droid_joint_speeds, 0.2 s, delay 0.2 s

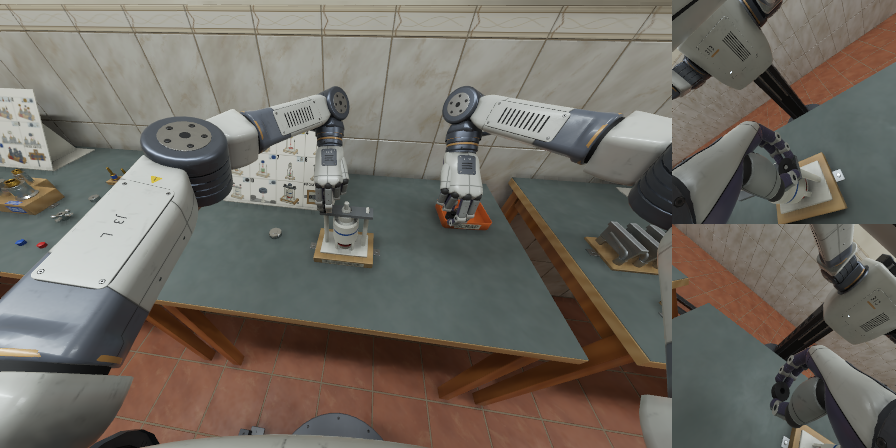R joints 107 33 -110 69 130 -115 -140, 528 -244 192, -1 -1 -100, -100 5 0, 22, tips 15 27 124, 24 63 125, 7 64 125, -10 43 56, -22 42 51. L joints 100 3 -106 40 133 -115 -134, 572 58 177, 0 0 -100, 100 8 0, 16, tips 22 -31 124, 24 -61 125, 5 -62 125, -10 -43 56, -22 -41 51. Torso joints 608. Base. Head 3 45. Camera 132 5 542, 71 4 -70, 6 -100 0

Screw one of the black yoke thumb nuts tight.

[0.00, 0.00, 0.00, 0.00, 0.00, 0.00, 0.00, 0.93, 0.000, 0.000, 0.000, 0.000, 0.000, 0.000, 0.000, 0.000, 0.000, 0.000, 0.000, 0.000, 0.000, 0.000, 0.000, 0.00, 0.00, 0.00, -0.01, 0.00, 0.00, 0.00, 0.73, -0.001, 0.027, 0.002, 0.001, -0.021, 0.002, 0.003, -0.022, 0.001, 0.000, 0.000, 0.000, 0.000, 0.000, 0.000, 0.000, 0.000, 0.000, 0.00, 0.00, 0.00]
